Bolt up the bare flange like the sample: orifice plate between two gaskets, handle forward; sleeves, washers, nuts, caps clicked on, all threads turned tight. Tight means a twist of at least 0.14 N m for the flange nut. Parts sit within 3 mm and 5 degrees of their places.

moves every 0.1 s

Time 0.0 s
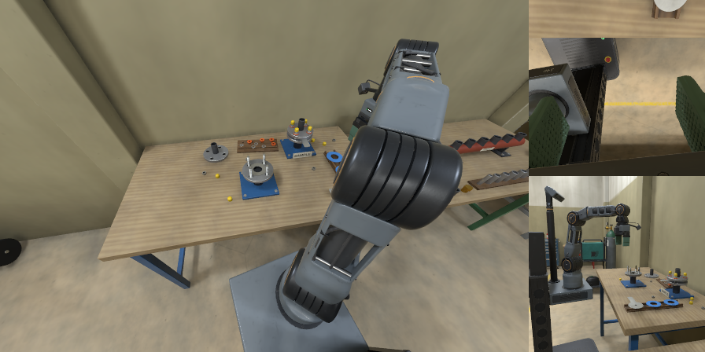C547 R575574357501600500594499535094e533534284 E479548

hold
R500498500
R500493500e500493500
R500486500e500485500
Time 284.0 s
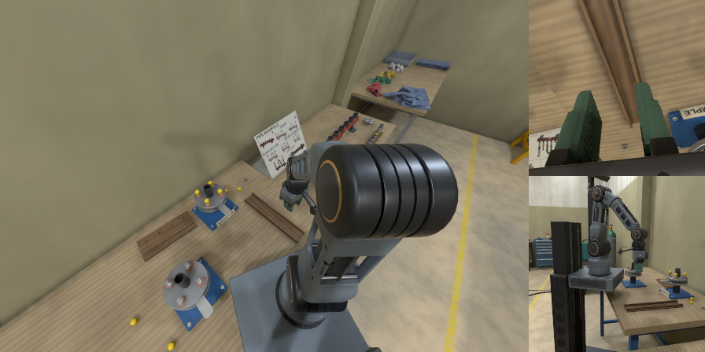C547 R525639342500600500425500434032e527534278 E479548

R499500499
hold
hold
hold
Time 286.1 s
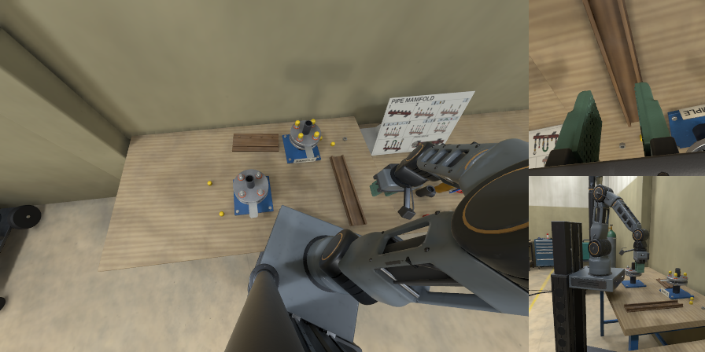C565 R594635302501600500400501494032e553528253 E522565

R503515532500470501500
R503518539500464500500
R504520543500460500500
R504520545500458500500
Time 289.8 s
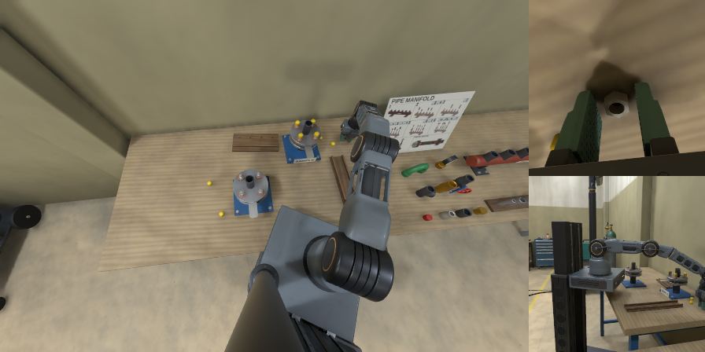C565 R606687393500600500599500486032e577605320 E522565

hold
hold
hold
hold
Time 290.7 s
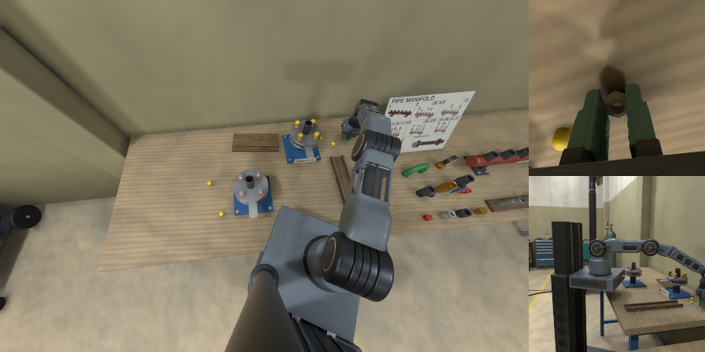C565 R606685393500600500599500487018e577603320 E522565

R500451500500484500500
R500443500500473500500
R498436499500467500500
R493437496500466500500
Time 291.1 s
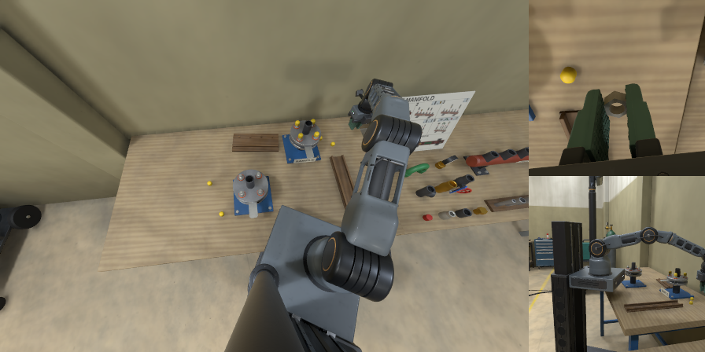C565 R605662393500600500598500521018e576586318 E522565

R481442490500466500500
R468450483499465500500
R455463477499465500500
R447476472500465500500
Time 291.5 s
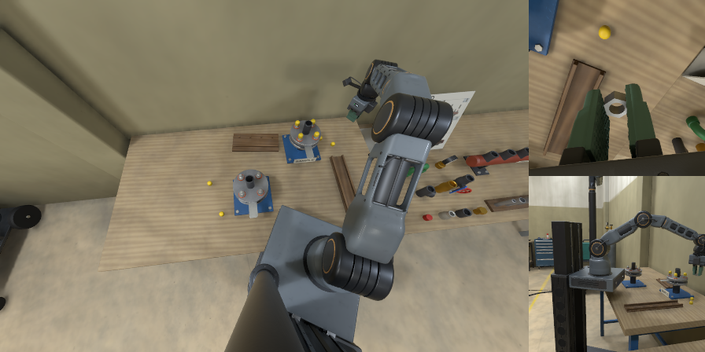C565 R590640385501600500571499571018e569564310 E522565

R443487470500465501500
R442493468500466501500
R442497468499466500500
R442498469499465500500
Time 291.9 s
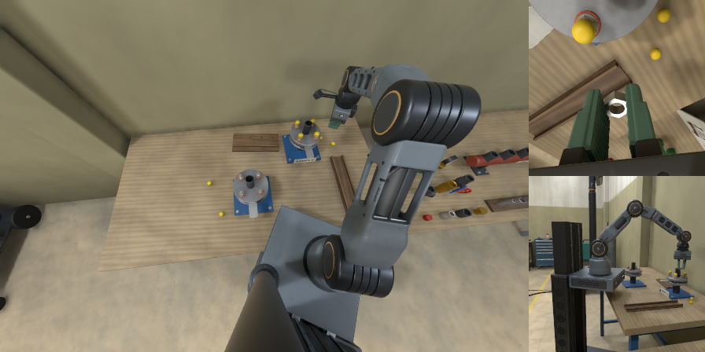C565 R566637372501600500527500596018e557548299 E522565

R442498469500465500500
R442498469500465501500
R441497469500466501500
R441498469499466501500
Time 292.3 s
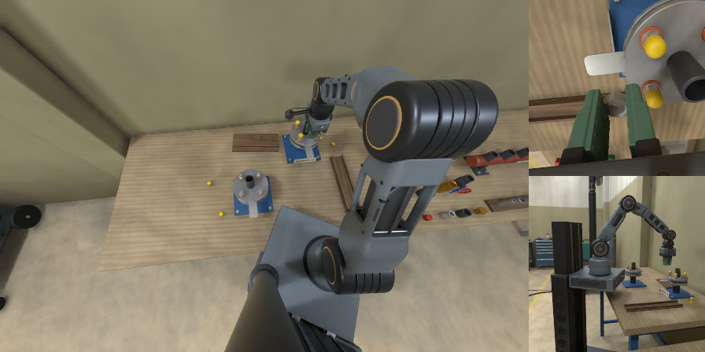C565 R541635359500600500477500597018e547540289 E522565

R441498469499465500500
R442498469500465500500
R442498469500465501500
R441498469500466501500
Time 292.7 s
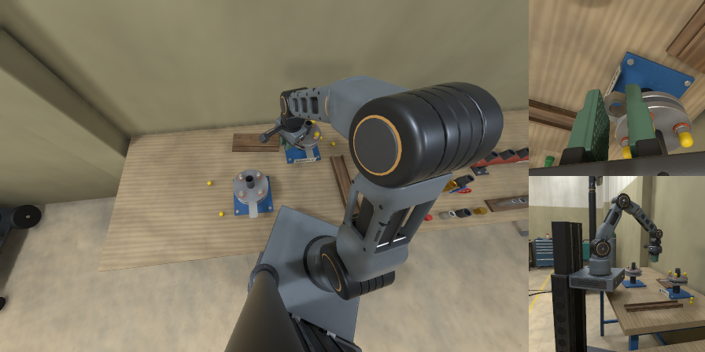C565 R520635347501600500437500577018e539536281 E522565

R441498469500466501500
R441498469499465501500
R441498469499465500500
R441499470500466500500
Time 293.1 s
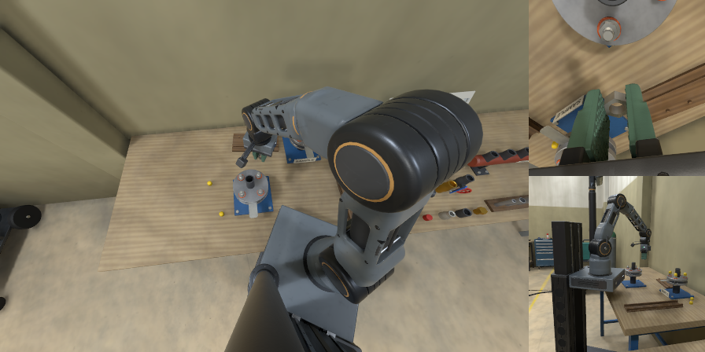C565 R492633333501600500405501530018e531535275 E522565

R444504471500467501500
R450510474499470501500
R464514482499477501500
R479516490500485501500
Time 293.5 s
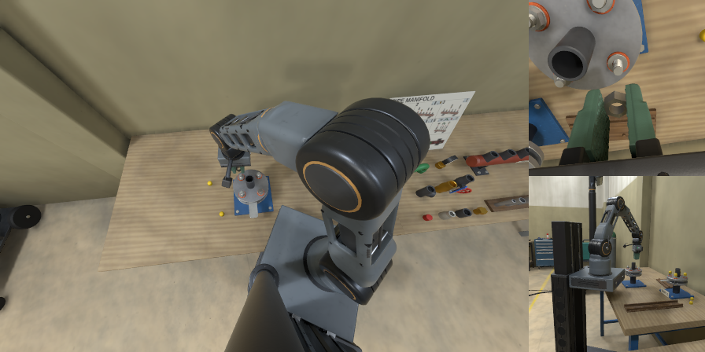C565 R475638323501600500400501492018e523537274 E522565

R491513496500492501500
R497508499
R499503501500499500500
R500501501
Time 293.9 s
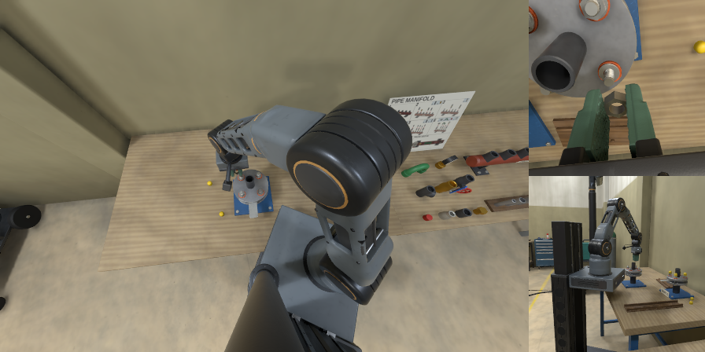C565 R473641323500600500401500486018e520539276 E522565

hold
hold
R503506501
R505511502
R505511502
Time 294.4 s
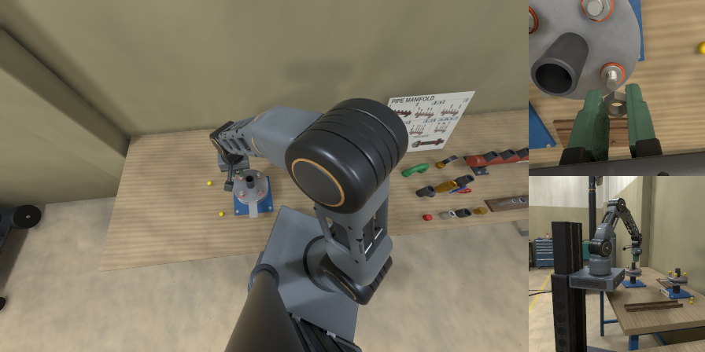C565 R474642323500600500401500487018e520539277 E522565

R503508501
R502505501
R502503501
hold
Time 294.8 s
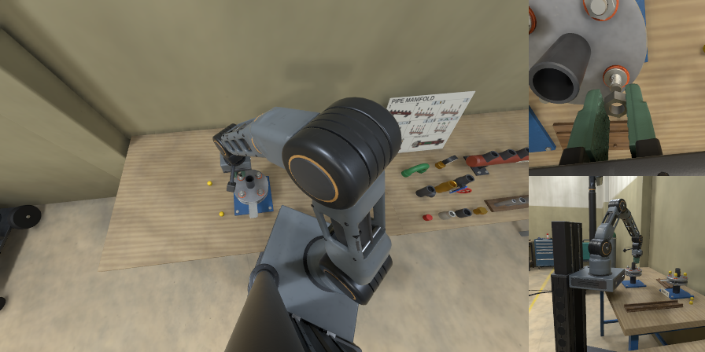C565 R475645324500600500401500487018e519540278 E522565

hold
R500500499
hold
R500501500
R500502500
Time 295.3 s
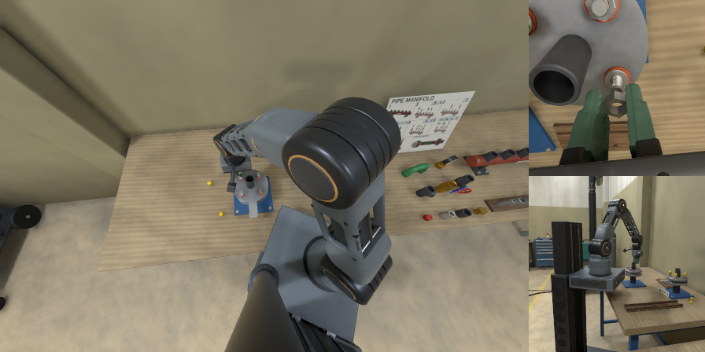C565 R475646324500600500401500487018e519540278 E522565

R500504500
R500506500
R500506500
R501506500
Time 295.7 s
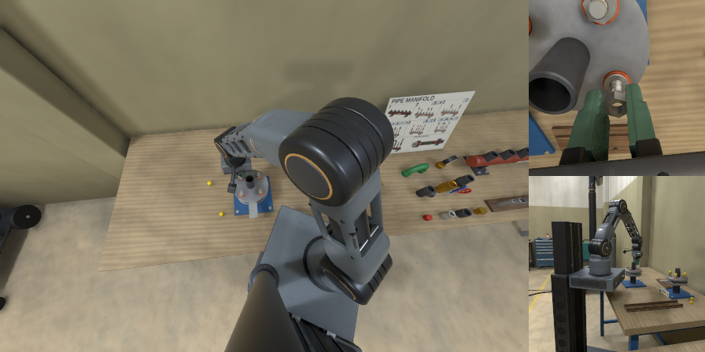C565 R475648324500600500401500487018e518541279 E522565

R501506500
R500505500
R500505500
R500506500
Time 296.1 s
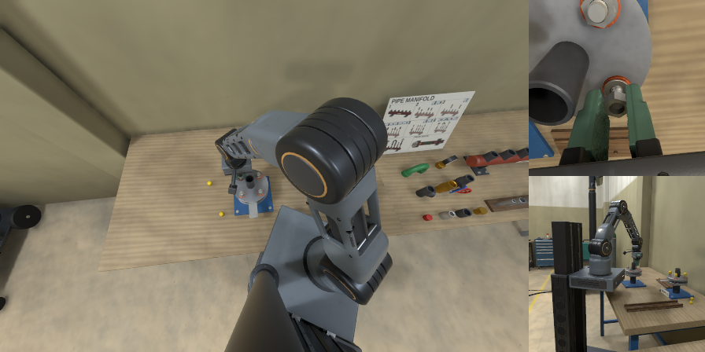C565 R475651324500600500401500487018e517542280 E522565

R500506500
R500506500
R500504500
hold
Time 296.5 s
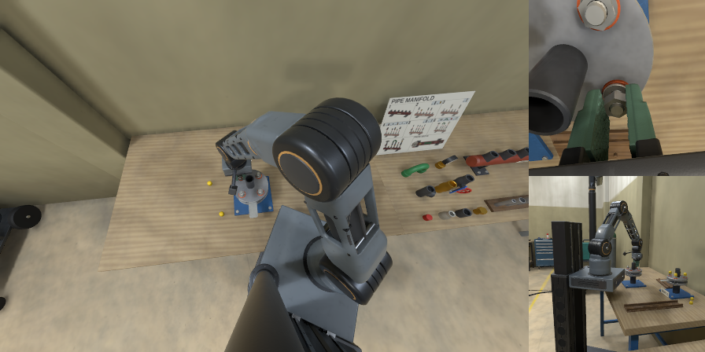C565 R475652324500600500401500487018e516543281 E522565

hold
R500502500500521500500
R500502500500543500500
R500502500500553500500
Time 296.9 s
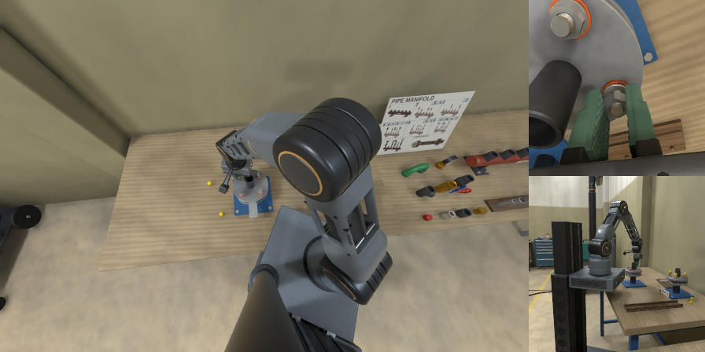C565 R475652324500600500403500525018e517543281 E522565

R500502500500554500500
R501502500500553499500
R501502500500553499500
R501502500500554500500
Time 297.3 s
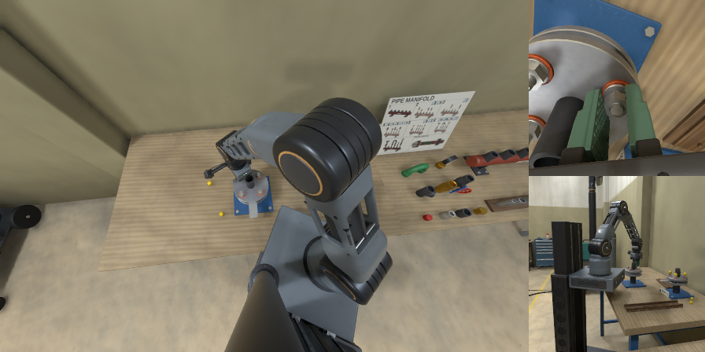C565 R475652324500600500448500586018e517543281 E522565

R501502500500554500500
R501502500500554499500
R501502500499553499500
R501502500499553500500
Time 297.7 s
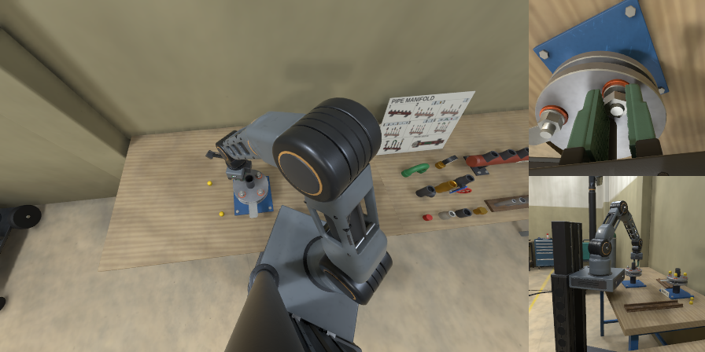C565 R475652324500600500514500599018e517543281 E522565

R501502500500554500500
R501502499500554499500
R501502499500554499500
R501502499500554500500
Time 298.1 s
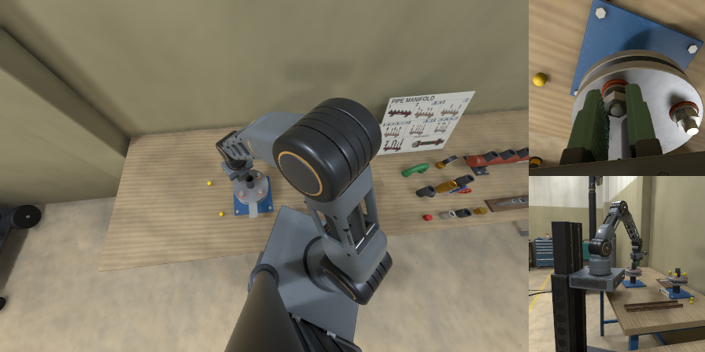C565 R475652324500600501585500553018e517543281 E522565

R501502499500553500500
R501502499499553500500
R501502499499554500500
R501502499499554499500
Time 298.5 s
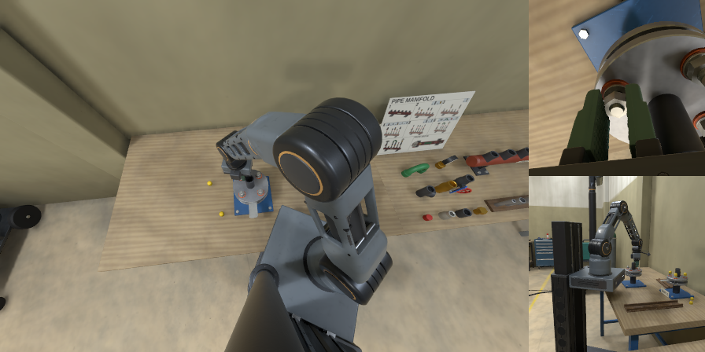C565 R475652324500600500599501488018e517543281 E522565

R501502500500554499500
R500502500500554499500
R500502500500554500500
R500502499500554500500
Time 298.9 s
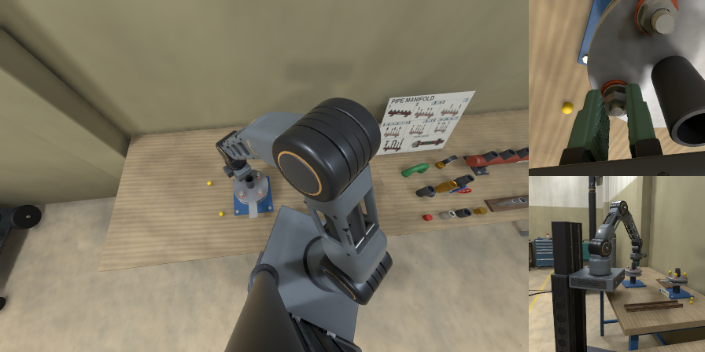C565 R475653324500600500555500416018e516543281 E522565

R500502500500553500500
R500502500500553500500
R500502500500554500500
R500502500500554500500
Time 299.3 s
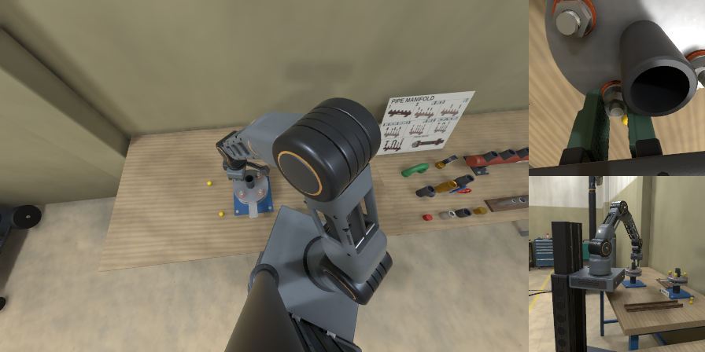C565 R475653324500600500481500402018e516543281 E522565

R500502500500550500500
R500502500500532500500
R500502500500513500500
hold
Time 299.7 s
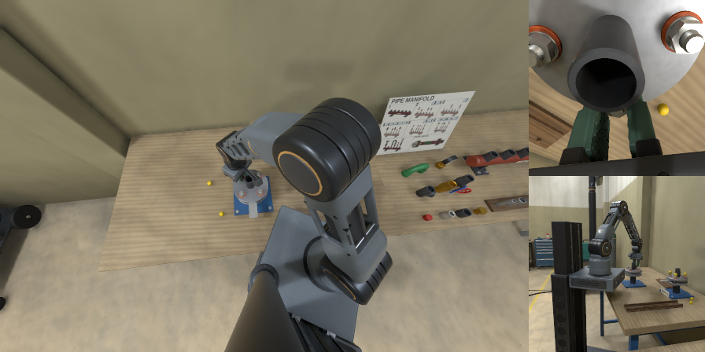C565 R475653324500600501445500416018e516543281 E522565

hold
R500500500
hold
hold
hold
R500500500500500500510
R500500500500500500507
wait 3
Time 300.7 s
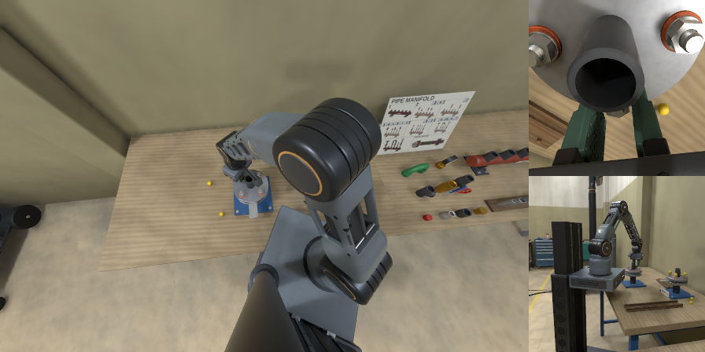C565 R475653324500600500445500416025e517543281 E522565

hold
R500500500500499500500
R500501500500482500500
R500502500500461500500
R500501500500448500500
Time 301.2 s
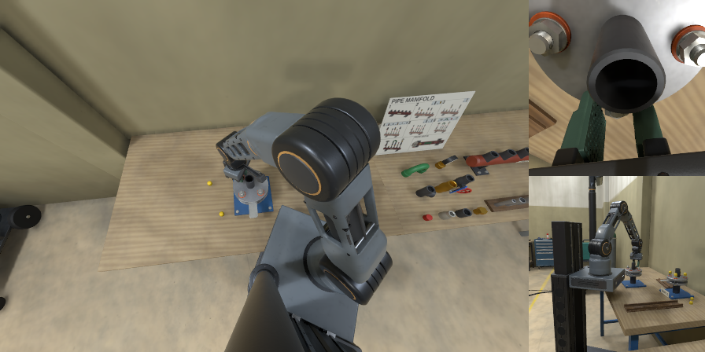C565 R475653324500600500461500408025e516543281 E522565

R501500500500445500500
R501500500500445500500
R500500500500445500500
R500500500499445500500
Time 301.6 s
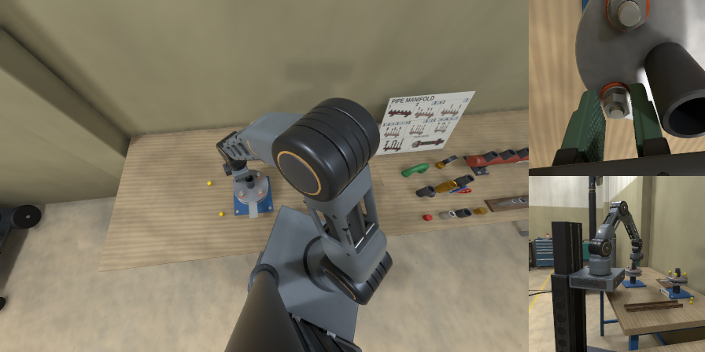C565 R475653324500600500548500412025e516543281 E522565

R500499500499445500500
R500500500500445500500
R500500500500445501500
R500500499500445501500
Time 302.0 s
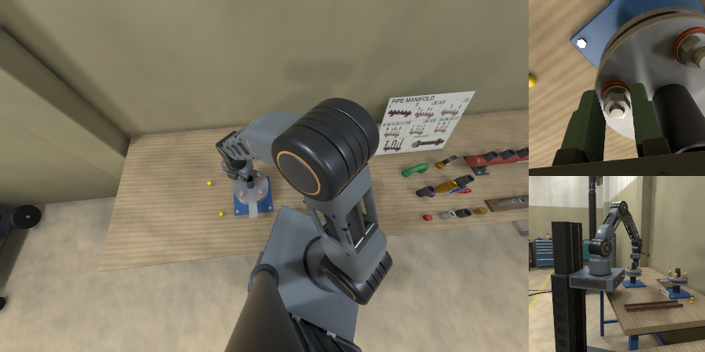C565 R475653324500600500596500473025e516543281 E522565

R501500500500445500500
R501500500500445500500
R500499500500445500500
R500499500500445500500
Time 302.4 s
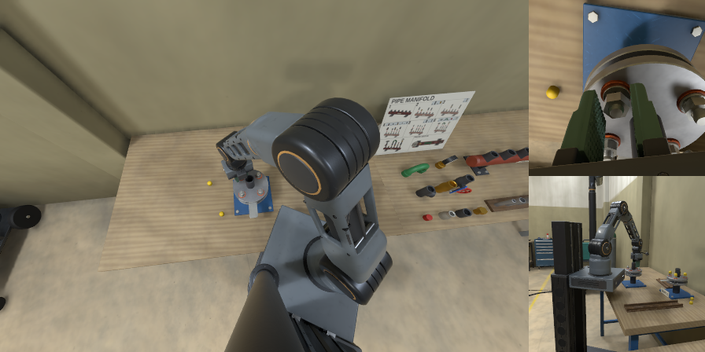C565 R475653324500600500591500542025e516543281 E522565

R500500500500445500500
R500500500500445501500
R500500500500445501500
R500499500500445500500
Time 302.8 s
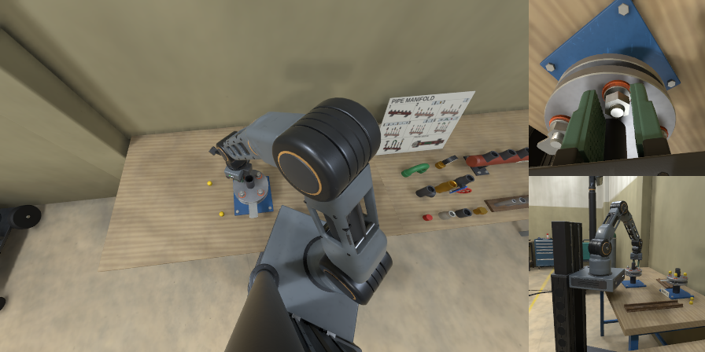C565 R475653324500600500523500597025e516543281 E522565

R500499500500444500500
R500500500500445500500
R501500500500445500500
R500500500500445500500
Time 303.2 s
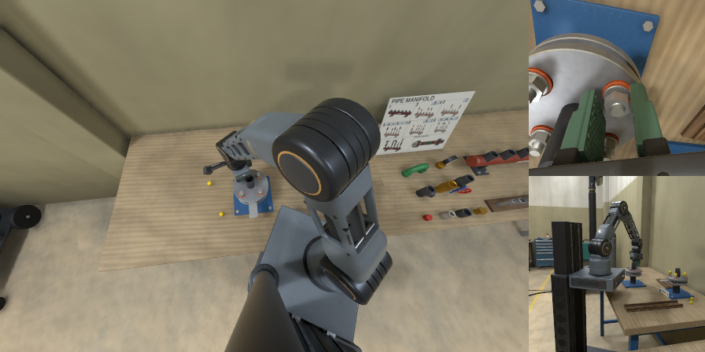C565 R475653324500600500454500589025e516543281 E522565

R500500500500445501500
R500500500500445501500
R500499500500446500500
R500499500500463500500
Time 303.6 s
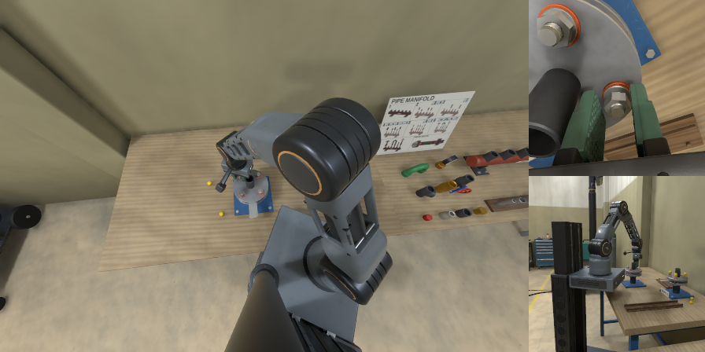C565 R475653324500600500404500529025e516543281 E522565

R500500500500484500500
hold
hold
R500500500500501500475
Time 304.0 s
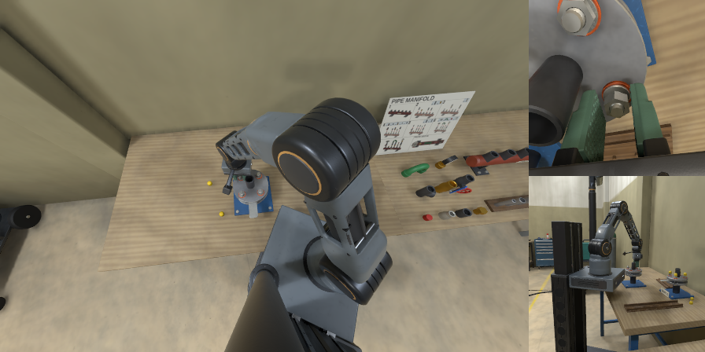C565 R475653324500600500400500505025e516543281 E522565

hold
hold
hold
hold
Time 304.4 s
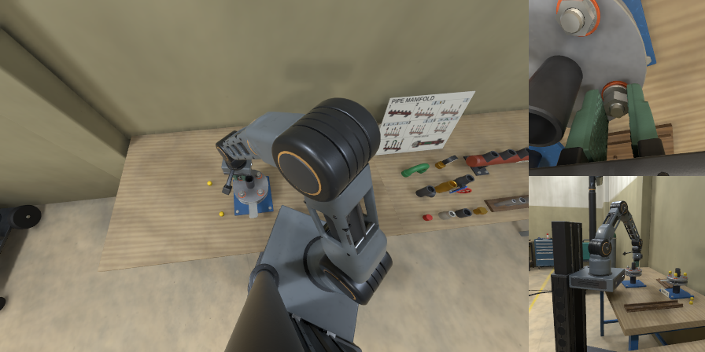C565 R475653324500600500400500506019e516543281 E522565

hold
R500500500500501500500
R500500500500518500500
R500500500500539500500
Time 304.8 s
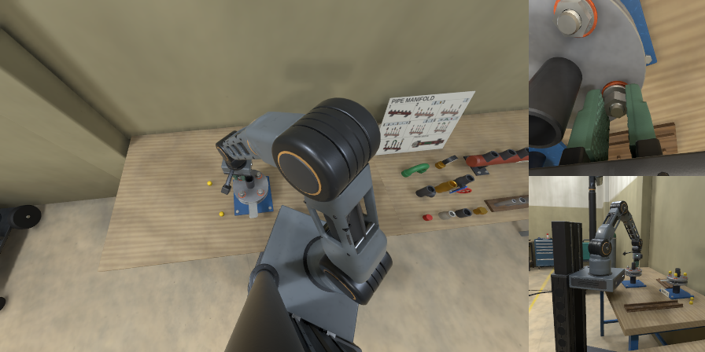C565 R475653324500600500401500516018e516543281 E522565

R500500500500552500500
R500500500500555500500
R501500500500555500500
R501500500500555499500
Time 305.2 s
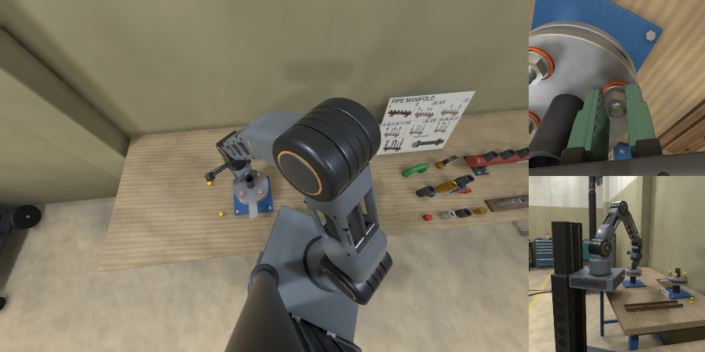C565 R475653324500600500440500580018e517543281 E522565

R501500500500555499500
R500500500500555500500
R500500500500555500500
R500500500500555500500
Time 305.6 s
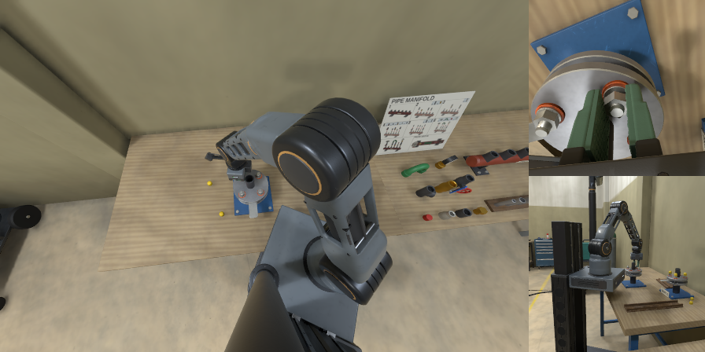C565 R475653324500600500517500599018e516543281 E522565

R500500500500555500500
R501500500500556500500
R501500500500555500500
R501500500499555499500
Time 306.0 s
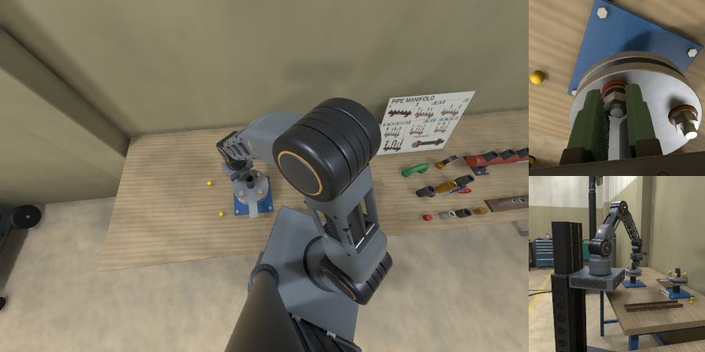C565 R475653324500600501577500564018e517543281 E522565

R500500500499555499500
R500500499500556500500
R500500500500555500500
R500500500500555500500
